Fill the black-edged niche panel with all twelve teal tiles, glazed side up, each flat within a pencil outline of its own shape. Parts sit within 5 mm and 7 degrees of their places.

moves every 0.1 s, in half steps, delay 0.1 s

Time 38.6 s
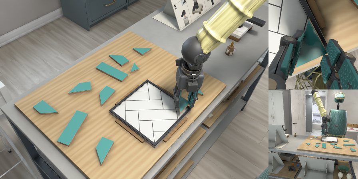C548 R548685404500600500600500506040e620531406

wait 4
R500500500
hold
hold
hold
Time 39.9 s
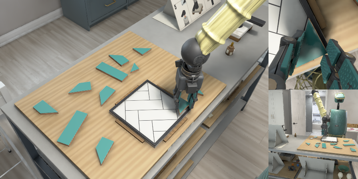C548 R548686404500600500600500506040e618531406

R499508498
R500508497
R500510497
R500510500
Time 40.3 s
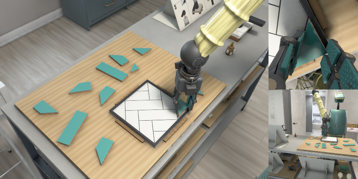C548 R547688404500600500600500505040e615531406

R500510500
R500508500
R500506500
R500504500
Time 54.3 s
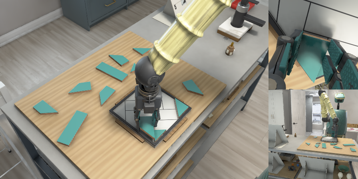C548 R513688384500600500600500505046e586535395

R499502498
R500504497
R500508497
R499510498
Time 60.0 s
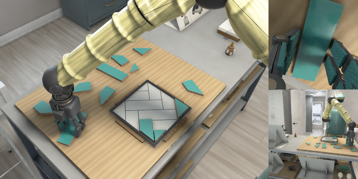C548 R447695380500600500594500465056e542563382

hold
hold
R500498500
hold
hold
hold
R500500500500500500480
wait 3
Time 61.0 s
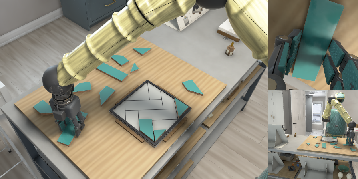C548 R447694380500600500594500465046e543563382

R500492500
R500480500
R508462501498494501500e522480510
R523450502498484501500e537468518
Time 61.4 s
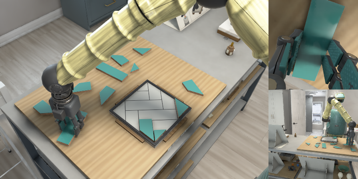C548 R447693380500600500594500465046e543562382

R548450509500466500500e553462534
R577462516500446500500e570460554
R601480519500428500500e581466570
R615492523500418500500e589474579
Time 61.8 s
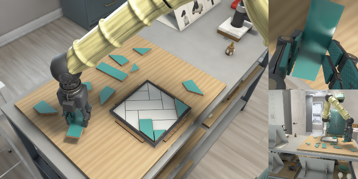C548 R454684381499600500599501484046e554554389

R617498523499414498500e593484584
R617498523499414498500e596490584
R620498523500414497500e601498584
R621500525500414497500
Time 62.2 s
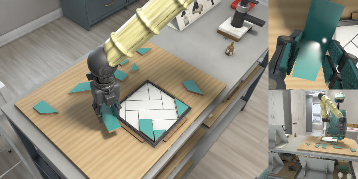C548 R482682387499600500586501551046e575549406

R621504525499412498500
R620508523500412500500e609518575
R613514521502418499500e601526569
R598518519502428499500e588528556
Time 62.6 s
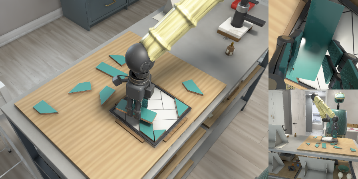C548 R508683392498600500537500593046e599551423

R573518514500446497500
R543514508500470497500
R520510502500486497500
hold
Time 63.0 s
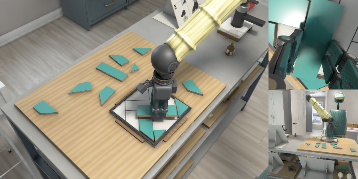C548 R524687396499600500497500600046e613556432

hold
hold
R500500500
R500502500
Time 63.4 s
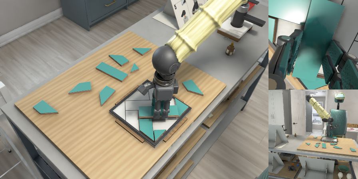C548 R525688396500600500495500600046e613556432

R500506500
R500508500
R500510500
R499510498
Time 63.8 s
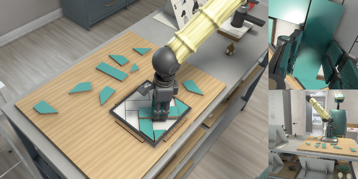C548 R525689396500600500495500600046e612557432

R499508498
R500506500
R500504500
hold
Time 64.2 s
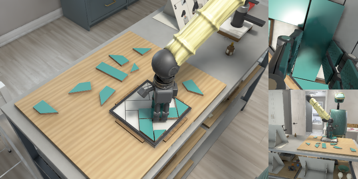C548 R525691396500600500495500600046e611557432

hold
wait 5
R500500500500500500510
hold
hold
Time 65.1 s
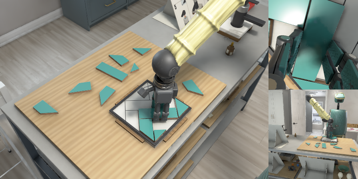C548 R525691396499600500495500600053e611557432

R499498498
hold
hold
hold
R500492500
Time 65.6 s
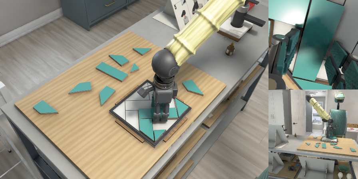C548 R525691396500600500495500600056e611557432

R501482502
R498470513
R495466531
R491474563
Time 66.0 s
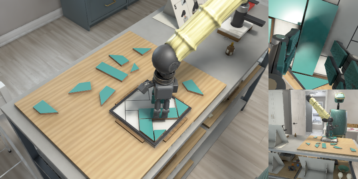C548 R525686398499600500495499600056e613556432

R486486591e539528530
R483494609500502500500e534536534
R482498618e527536532
R481500619500502500500e519534528
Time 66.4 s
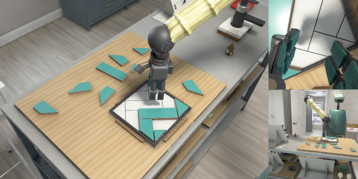C548 R522683418499600500496500600056e621561437

R481502619e514536525
R481502622503502500500e508534522
R481500622e503534521
R482500621503502500500e496534520
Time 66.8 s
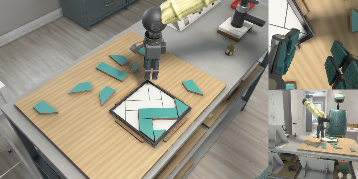C548 R518684445500600500497500600056e625569443

R481502619500502500500e487536519
R481508622500502500500e482538518
R481516619503502500500e476542518
R483522607503502500500e475542517
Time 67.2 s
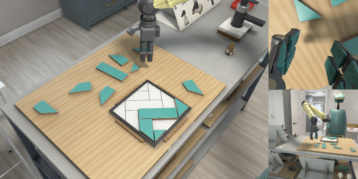C548 R514685471500600499499501600056e623577448

R486524588e472538513
R489520557e481526508
R492514528
R497504508
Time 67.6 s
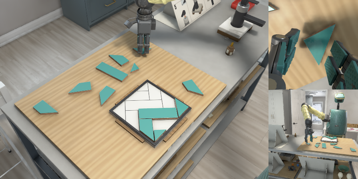C548 R512689488500600499499501600056e618586451

R498500501
hold
hold
hold
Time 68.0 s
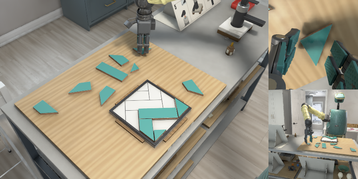C548 R512690489500600500499500600056e617586451

hold
R497498497
R497498497
hold
hold
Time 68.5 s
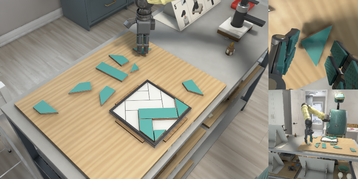C548 R511690488500600500499500600056e617586451

R499510498500502500500
R499522498
R500524500
R500516500
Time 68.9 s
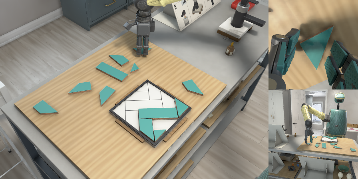C548 R511693488500600500500500600056e616587451

R502506499
hold
hold
hold
hold
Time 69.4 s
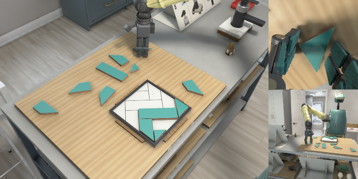C548 R511694488500600500500500600056e615588452

R499500498
R499500498500500500475
hold
hold
hold
